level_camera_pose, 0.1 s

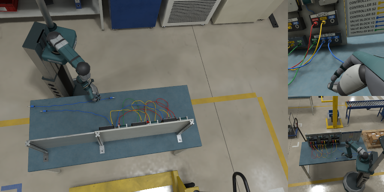R -195 1830 699, 75 66 0, -6 7 -100, 0, tips 15 37 124, 16 56 125, 6 44 74. Base. Camera 2802, 10 92 37, 99 -11 0
R451957425575566500494507400000t500500500i500500500m500500500 B500500500

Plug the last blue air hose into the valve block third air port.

R451957430572570502502500400000
